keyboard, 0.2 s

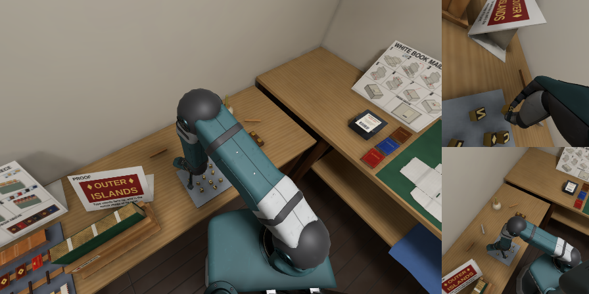R -171 865 422, 13 96 26, -90 0 43, 4, tips 15 33 125, 16 61 125, 7 43 69. Base. Head -2 58. Camera 923, 0 85 53, 100 0 0

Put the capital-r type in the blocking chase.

> d16 r22 w13 e3 x4 middle 0 0 -2
